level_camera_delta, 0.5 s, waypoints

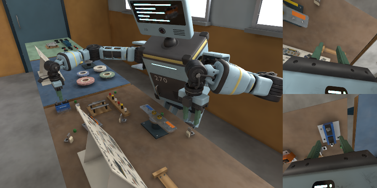R -557 599 1135, 0 100 1, -54 0 84, 60. L 187 472 664, 0 100 -1, 64 -1 -77, 44. Base. Camera 701, -2 47 88, 100 3 0

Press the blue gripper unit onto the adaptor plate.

R500537500500501500500 L500500500 B500500500
